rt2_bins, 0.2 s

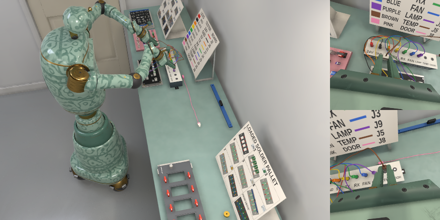R 613 85 138, 67 -1 -74, 0 -100 2, 11. L 539 322 169, 69 2 -72, 1 -100 -2, 15. Base. Camera 340 -1516 1448, 8 68 -73, 98 -17 -5

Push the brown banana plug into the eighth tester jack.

0 130 133 111 128 128 128 255 128 128 128 128 128 128 255 128 128 128
